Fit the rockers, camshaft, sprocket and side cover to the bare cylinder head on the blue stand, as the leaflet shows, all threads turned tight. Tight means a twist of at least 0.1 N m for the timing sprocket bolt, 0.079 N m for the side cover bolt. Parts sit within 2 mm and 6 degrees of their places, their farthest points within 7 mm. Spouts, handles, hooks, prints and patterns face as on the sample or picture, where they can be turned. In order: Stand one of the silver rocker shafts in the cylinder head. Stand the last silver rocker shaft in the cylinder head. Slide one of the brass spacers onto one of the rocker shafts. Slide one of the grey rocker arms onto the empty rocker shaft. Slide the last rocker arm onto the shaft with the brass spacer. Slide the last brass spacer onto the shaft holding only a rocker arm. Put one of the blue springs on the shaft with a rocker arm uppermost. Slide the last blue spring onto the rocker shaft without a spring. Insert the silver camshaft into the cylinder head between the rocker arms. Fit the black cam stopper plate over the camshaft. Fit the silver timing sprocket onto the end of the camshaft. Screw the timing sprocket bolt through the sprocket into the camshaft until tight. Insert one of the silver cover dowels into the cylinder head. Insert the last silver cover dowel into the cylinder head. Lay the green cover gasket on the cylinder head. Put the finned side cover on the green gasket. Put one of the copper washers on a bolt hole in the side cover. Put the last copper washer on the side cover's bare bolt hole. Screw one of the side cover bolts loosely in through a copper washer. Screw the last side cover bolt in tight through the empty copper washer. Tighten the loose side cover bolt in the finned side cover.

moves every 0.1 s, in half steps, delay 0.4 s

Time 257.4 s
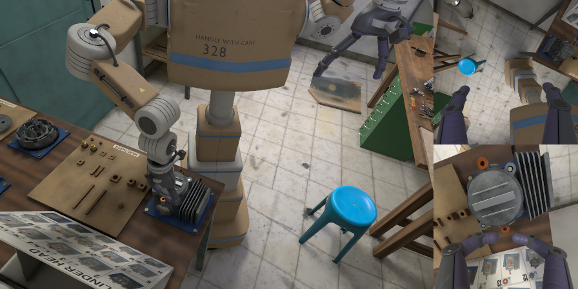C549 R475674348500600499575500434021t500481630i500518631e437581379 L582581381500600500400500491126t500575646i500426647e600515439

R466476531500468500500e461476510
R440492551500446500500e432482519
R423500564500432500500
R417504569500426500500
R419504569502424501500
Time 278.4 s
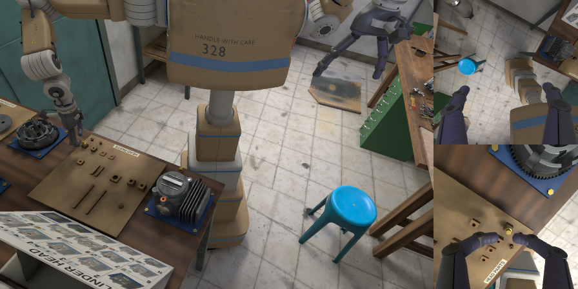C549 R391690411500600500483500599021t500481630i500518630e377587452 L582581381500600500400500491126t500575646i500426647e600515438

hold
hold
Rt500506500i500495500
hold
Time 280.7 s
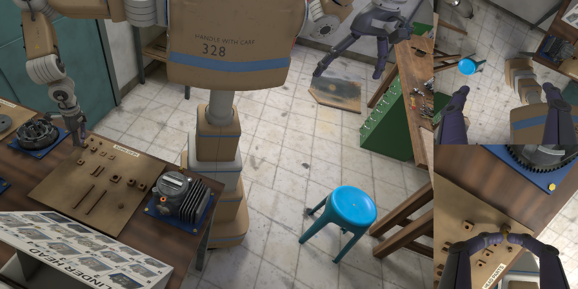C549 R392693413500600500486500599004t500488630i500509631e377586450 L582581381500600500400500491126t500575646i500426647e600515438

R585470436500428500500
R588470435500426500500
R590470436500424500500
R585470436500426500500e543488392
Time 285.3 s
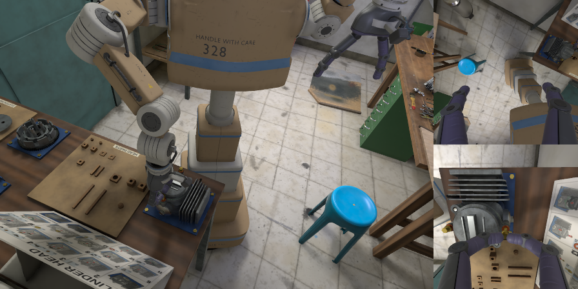C549 R475673348500600503460503409004t500488630i500509631e443571379 L582581381500600500400500491126t500575646i500426647e600515439

R499502502
R499496502
hold
hold
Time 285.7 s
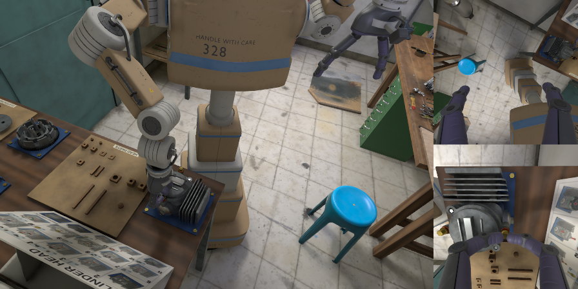C549 R475676348500600503460503409004t500488630i500509631e444573379 L582581381500600500400500491126t500575646i500426647e600515439

hold
hold
hold
R499498502500546500500
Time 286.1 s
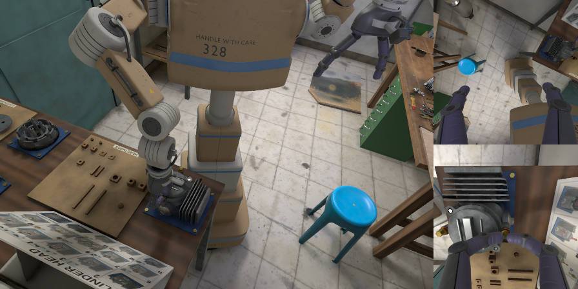C549 R475676348500600503460503409004t500488630i500509631e444573379 L582581381500600500400500491126t500575646i500426647e600515439

R499498502500592500500t500511493i500484490
R501498504500610500500t500512492i500483489
R501498504500610500500
R501498504500612500500
R501498504500610500500
R502498505500612500500
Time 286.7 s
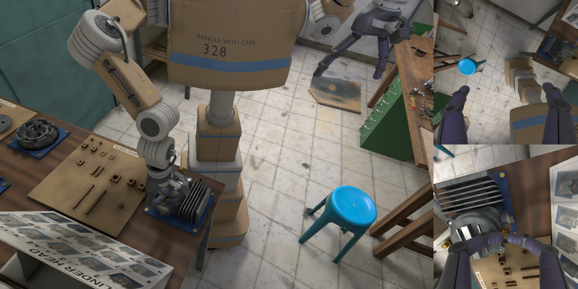C549 R475676348501600503440503420004t500488630i500509631e442575379 L582581381500600500400500491126t500575646i500426647e600515439

R503498503500614500500e492520499
R503498503500612500500
R501498503500614500500
R502498501500612500500
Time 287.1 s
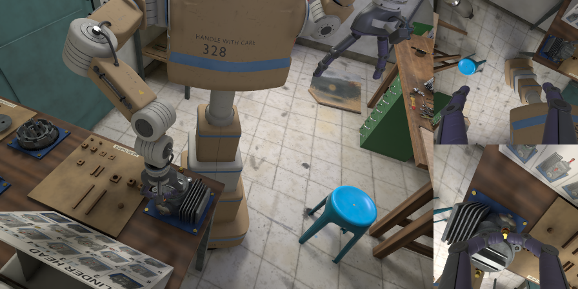C549 R475676348503600501400503497004t500489631i500509631e437579379 L582581381500600500400500491126t500575646i500426647e600515439

R502498501500612500500
R502498501498612499500e508502496
R502498501498612499500
R501498498500612500500e513496498
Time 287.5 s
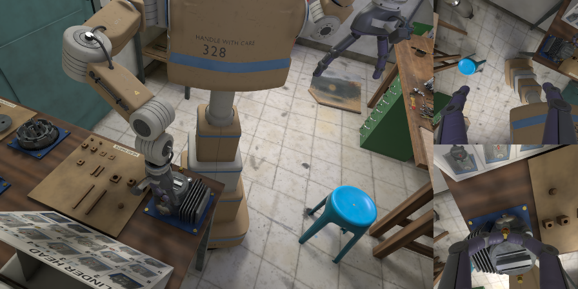C549 R475676349503600498431503572004t500489631i500509631e434584380 L582581381500600500400500491126t500575646i500426647e600515439

R501498498500612500500e515494499
R501498498500614500500e515494499
R500498500500612500500e516494497
R498498499500612500500e516492497
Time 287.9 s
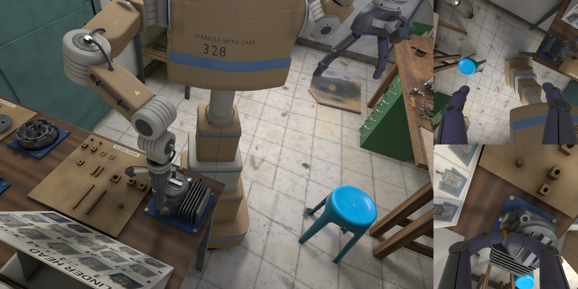C549 R475676349501600496505504600004t500489631i500510631e434585380 L582581381500600500400500491126t500575646i500426647e600515438

R498498499500612500500e516494495
R498498499500612500500e513498498
R498498499500610500500e513496498
R498498499500612500500e514496496
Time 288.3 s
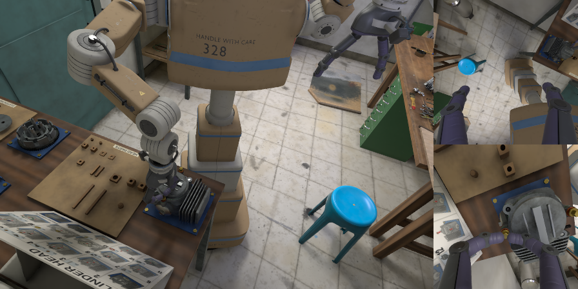C549 R475676349498600497577503564004t500489631i500510631e437584379 L582581381500600500400500491126t500575646i500426647e600515438

R496498501499614502500e512502496
R496498501499610502500e510502497
R496498501500610500500e505500498
R497498501500612500500e504502501
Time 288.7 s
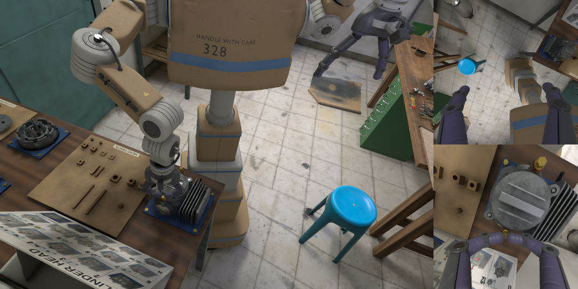C549 R475676349497600499599503489004t500489631i500510631e439583379 L582581381500600500400500491126t500575646i500426647e600515438

R497498503500614500500
R497498503500614500500e496512501
R497498503500606500500
R497498503500564500500
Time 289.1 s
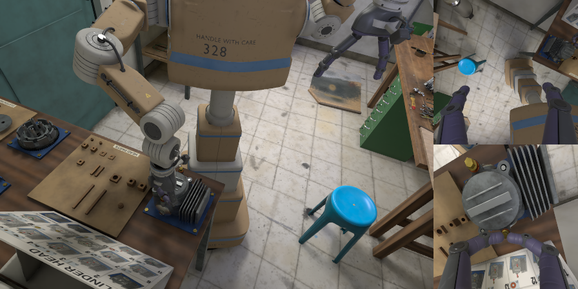C549 R475676349497600502559503420004t500489631i500510631e440583379 L582581381500600500400500491126t500575646i500426647e600515438

R499498504500524500500
hold
hold
Rt500509494i500486492
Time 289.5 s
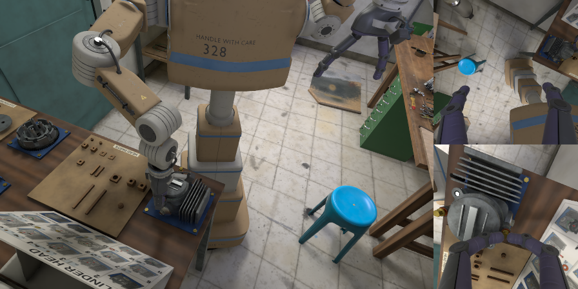C549 R475676348499600503482503402004t500489631i500510631e439585379 L582581381500600500400500491126t500575646i500426647e600515439

Rt500503498i500495498
Rt500499500i500501500
R499498504500492500500t500497500i500503500
R499498504500454500500t500495500i500505500
R499496504498414499500t500496500i500504500
R499496502498396499500t500499500
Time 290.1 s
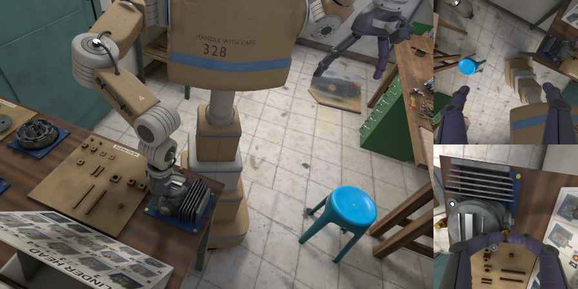C549 R475676348500600503472503404004t500489631i500510631e439586379 L582581381500600500400500491126t500575646i500426647e600515439

R499498502500392500500e517476500
R501498503500390500500
R501496504499390502500t500500499
R499496504499388502500t500500499
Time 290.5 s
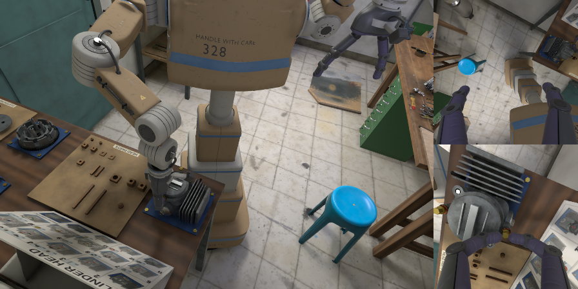C549 R475676349499600503503503400012t500485631i500513631e439585379 L582581381500600500400500491126t500575646i500426647e600515439

R499496502500390500500
R501498503500388500500
R501498503500392500500
R499496502500390500500
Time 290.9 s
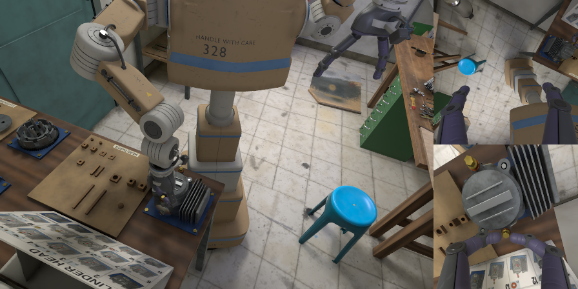C549 R475676349497600501574503433013t500485631i500514631e441580379 L582581381500600500400500491126t500575646i500426647e600515439

R499496502500390500500e496496501
R501496503500390500500
R499498502500390500500e496500501
R499498502500390500500e489506501
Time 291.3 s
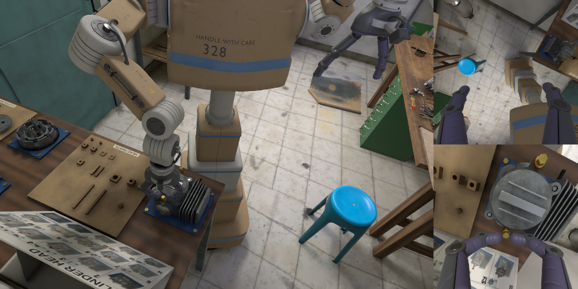C549 R475677348497600498600504507013t500485630i500514631e442576379 L582581381500600500400500491126t500575646i500426647e600515439

R499498504500390500500
R499496504498390499500e491502501
R501496503498392499500e496506501
R501498503500390500500e498506499
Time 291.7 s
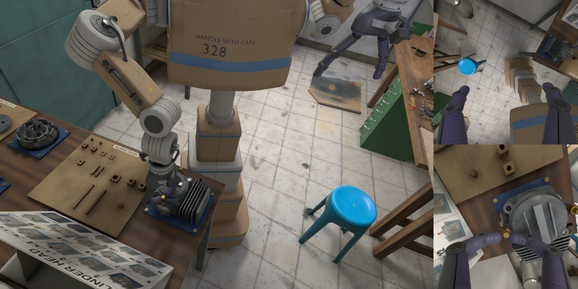C549 R475676348499600496564504577013t500485630i500514631e441574379 L582581381500600500400500491126t500575646i500426647e600515439

R499496502499388502500e498504499
R499496502500390500500e498506499
R501498503500388500500e503506499
R501498503498388499500e503508499
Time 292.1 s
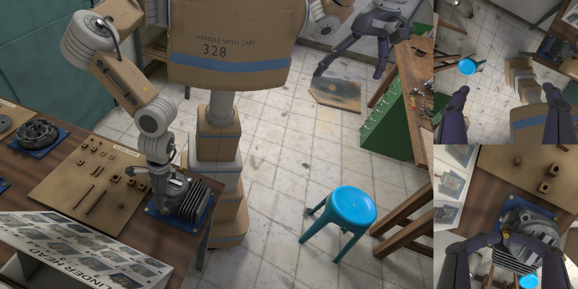C549 R475676348502600496490504599013t500485630i500514631e438575380 L582581381500600500400500491126t500575646i500426647e600515439

R501498504498388499500e503508499
R499498504500390500500
R501496503500396500500e511504498
R499496502500434500500
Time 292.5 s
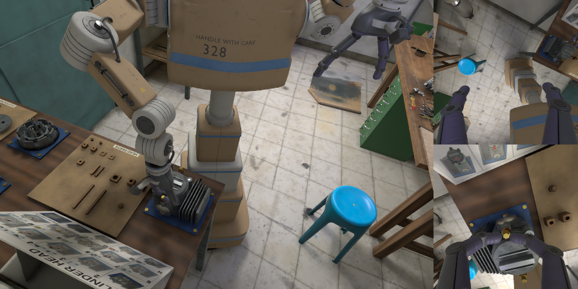C549 R475676348503600499421503562013t500485630i500514631e438576380 L582581381500600500400500491126t500575646i500426647e600515439

R499498502500476500500
hold
hold
Rt500505500i500494499
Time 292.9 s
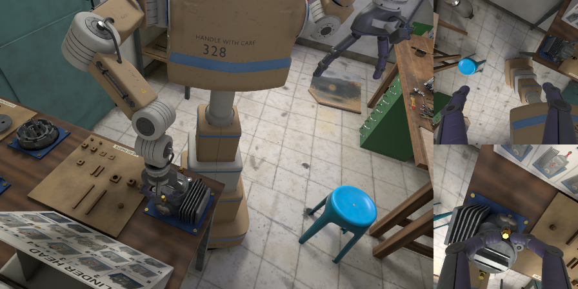C549 R475676348503600501401503487013t500485630i500514631e439576379 L582581381500600500400500491126t500575646i500426647e600515439

hold
Rt500504500i500495500
R501498504500508500500t500503500
R501498504500546500500t500502498i500494497
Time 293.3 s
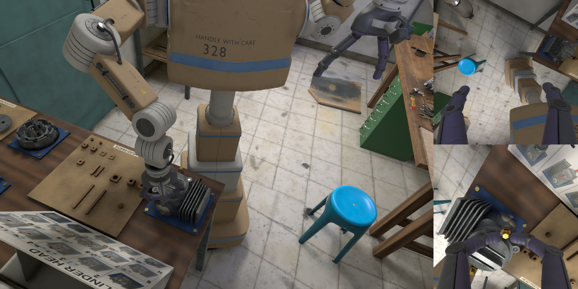C549 R475676348503600502403504476012t500485630i500514631e439576379 L582581381500600500400500491126t500575646i500426647e600515439

R501498503500586500500t500506495i500487492
R499498502500606500500t500510492i500482487
R501498503500610500500t500510493
R501498503500612500500t500511493i500481488
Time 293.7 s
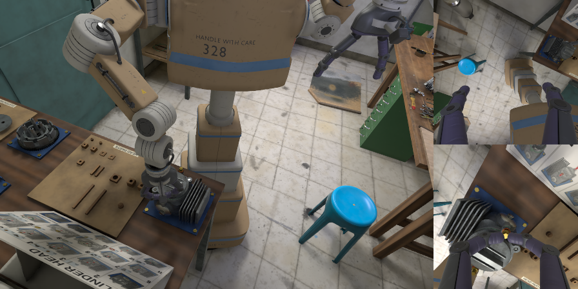C549 R475676348503600501402503482004t500490631i500510631e439576379 L582581381500600500400500491126t500575646i500426647e600515439

R501498503500610500500i500481487
R501498503500614500500
R502498501500614500500
R502498501500612500500e510510497
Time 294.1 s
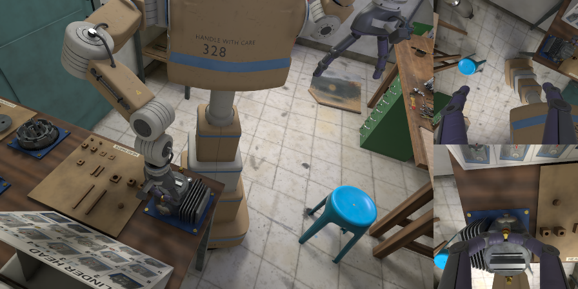C549 R475676348504600499416504554004t500489630i500510631e436581380 L582581381500600500400500491126t500575646i500426647e600515439

R500498500500612500500
R500498500500612500500e514496496
R500498500500612500500e516490497
R500498500500612500500e516492497
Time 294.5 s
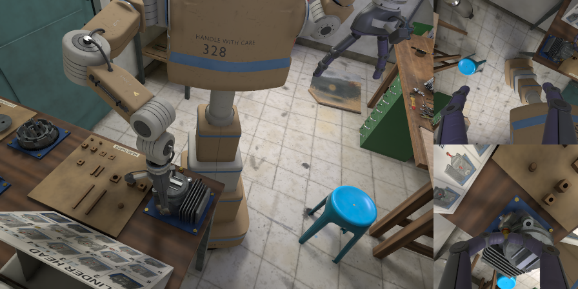C549 R475676348502600496482504598004t500490630i500510631e434585380 L582581381500600500400500491126t500575646i500426647e600515438

R500498500500612500500e516496497
R500498500500612500500e518492496
R500498500500612500500
R500498500500612500500e516496497
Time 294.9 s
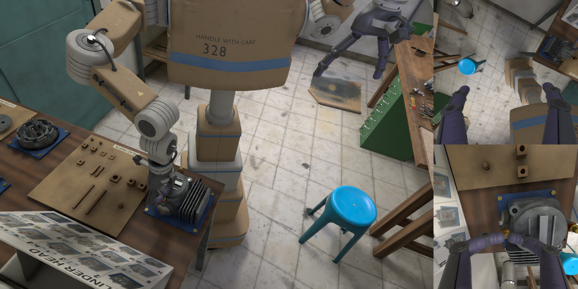C549 R475676349499600496559504581004t500490630i500510631e436585380 L582581381500600500400500491126t500575646i500426647e600515438

R498498499500610500500
R498498499500612500500e511500498
R498498499500612500500e511496499
R498498499500612500500
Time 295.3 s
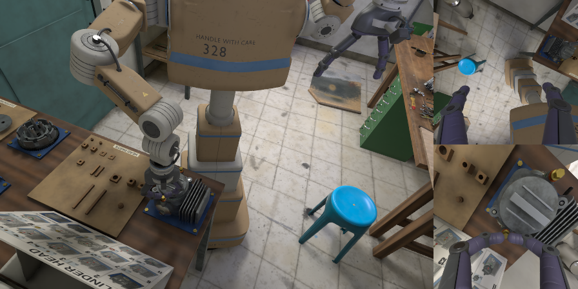C549 R475677349497600498599503512004t500490630i500510631e438584379 L582581381500600500400500491126t500575646i500426647e600515438

R497498501500612500500e504498499
R497498501500612500500
R497498501499612502500
R497498501500612500500
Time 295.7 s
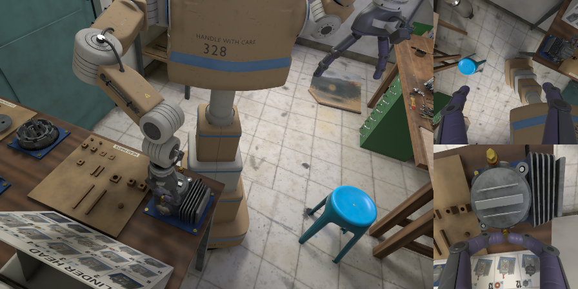C549 R475677349497600501577503436004t500490630i500510631e440583379 L582581381500600500400500491126t500575646i500426647e601515438

R497498501498604499500e491518501
R497498503500566500500
R497498503500526500500
hold
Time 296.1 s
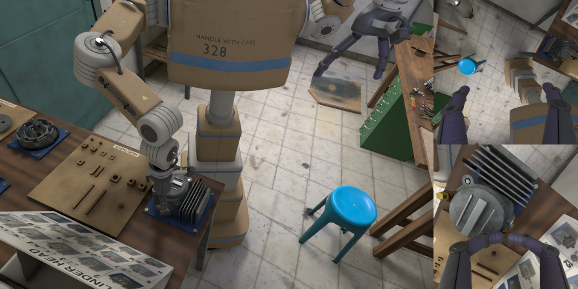C549 R475677349498600503507503400004t500490630i500510631e440585379 L582581381500600500400500491126t500575646i500426647e601515438

hold
Rt500508495i500485490
Rt500503498i500494497
Rt500499500i500501500
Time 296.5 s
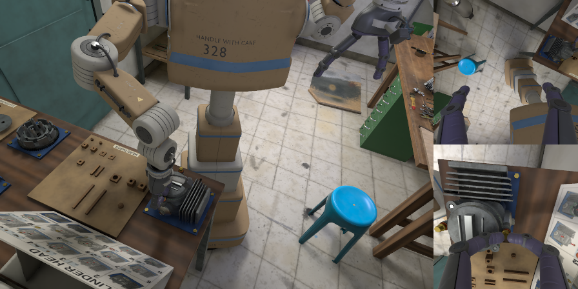C549 R475677349500600503467503406004t500490630i500510631e438588379 L582581381500600500400500491126t500575646i500426647e600515439

R499498504500490500500t500497500i500503500
R499498504500454500500t500496500i500505500
R501498503500414500500i500504500
R501498503499394502500e516478497
R501496504500392500500 Le498500495
R499496504500392500500
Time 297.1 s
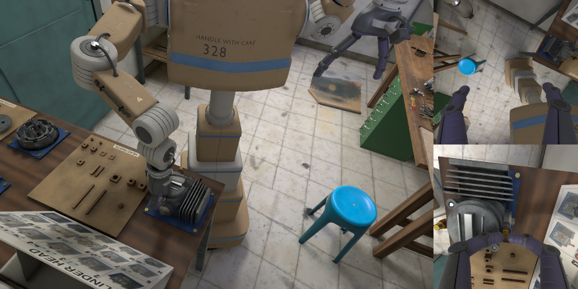C549 R475677349500600503473503404007t500488630i500512631e438588379 L582581381500600500400500491126t500575646i500426647e600515439

R500494500498390499500
R499500504500390500500
R499496502500390500500i500499500
R499498504500392500500
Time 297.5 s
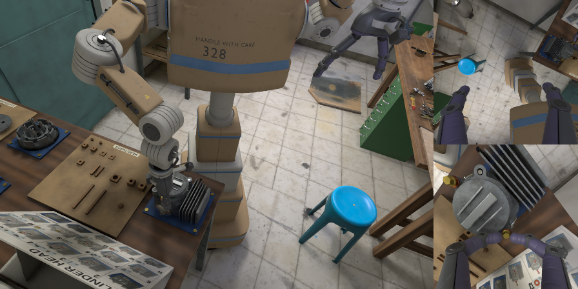C549 R475676349497600502547503412013t500485630i500515631e440583379 L582580381500600500400500492126t500575646i500426647e599516439

R499498504500390500500
R499496502500390500500
R501496503500390500500
R501496503500390500500e494502500
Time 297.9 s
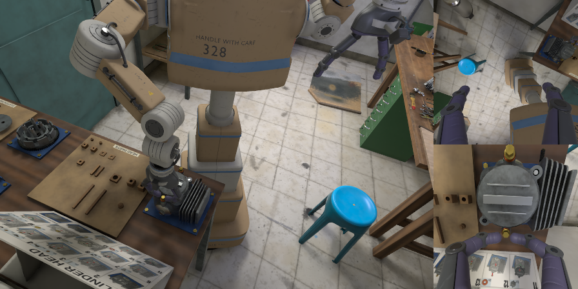C549 R475677348496600499596503472013t500485630i500514631e442579379 L582581381500600500400500491126t500575646i500426647e600515439

R499498502498392499500
R497498501498392499500e491502501
R499498504499388502500e496502501
R501496504499388502500
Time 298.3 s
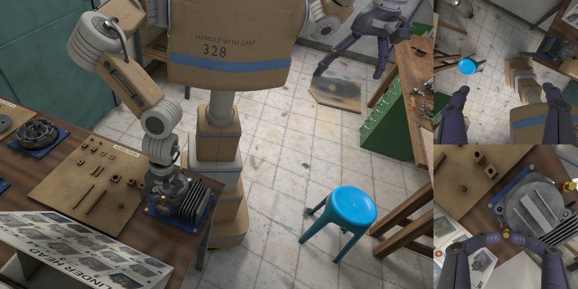C549 R475677348498600497586503551012t500485630i500514631e442575379 L582581381500600500400500491126t500575646i500426647e600515439

R501496503500388500500i500501500e494504500
R499496502500388500500
R499498502500390500500e498506499
R501498503498388499500e500510500
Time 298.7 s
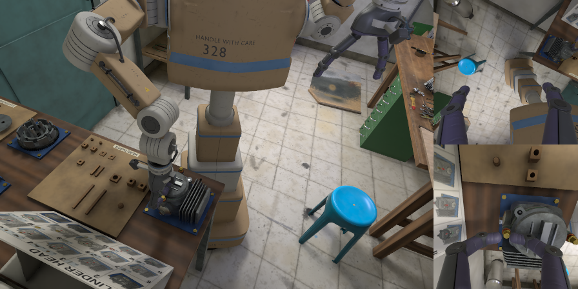C549 R475677348500600496524504597012t500485630i500513631e440575379 L582581381500600500400500491126t500575646i500426647e600515439

R501498503498390499500e498510499
R499498504500390500500e503506499
R499496504500392500500e509506499
R501498503500390500500
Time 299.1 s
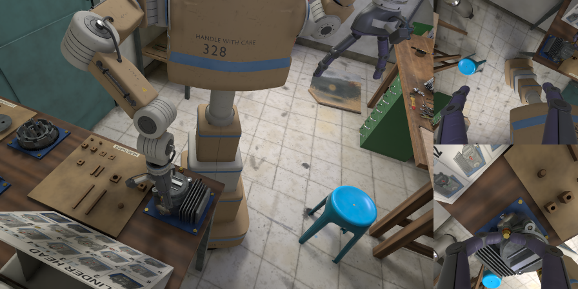C549 R475677348503600498446504584012t500485630i500514631e439575379 L582581381500600500400500491126t500575646i500426647e601515438

R501496503498396499500e513500498
R499496502498432499500
R499498504500476500500
hold
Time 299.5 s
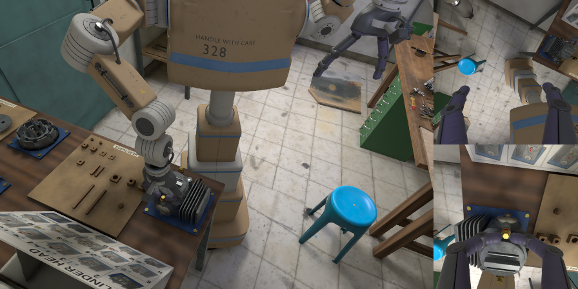C549 R475677348504600500402503521013t500485630i500514631e438576379 L582581381500600500400500491126t500575646i500426647e600515439

hold
Rt500505500i500494500
hold
Rt500505500i500494500
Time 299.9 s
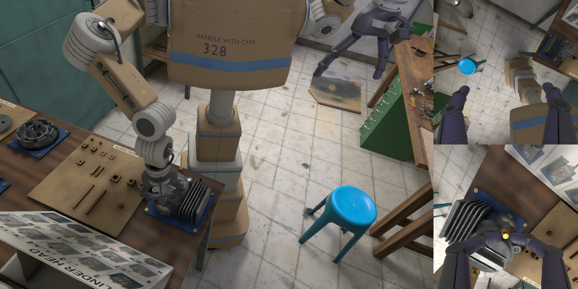C549 R475677348503600501402503481013t500485630i500514631e439576379 L582581381500600500400500491126t500575646i500426647e601514438

R501496503500508500500t500504500i500499499
R501498503500544500500t500501498i500495497
R501498503500584500500t500505495i500488492
R499498502500606500500t500509492i500482488
R501498503500610500500t500510493i500481488
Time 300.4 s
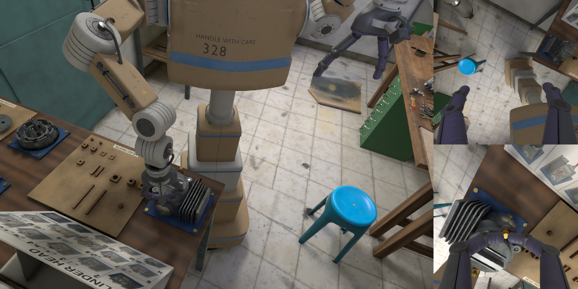C549 R475677348503600501402503481005t500489631i500510632e439576379 L582581381500600500400500491126t500575646i500426647e601514438

R501498503500610500500t500511493
R502498501500610500500
R502498501500612500500
R500498500500610500500
